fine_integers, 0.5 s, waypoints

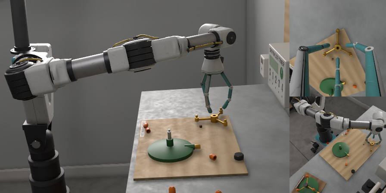R 703 23 71, 1 0 -100, 46 -89 1, 62, tips 0 -38 200, 32 19 200, -32 19 200. Base. Camera 452 -1543 718, -1 94 -35, 100 -2 -8
70281,2272,7117,30505,7404,213,6183,0,-3755,19961,3208,1853,19962,-3234,1865,19961,0,0,0

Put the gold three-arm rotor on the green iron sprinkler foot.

70129,2318,6939,30487,7517,76,6231,0,-3750,19967,3256,1875,19969,-3282,1890,19968,-34,-50,2
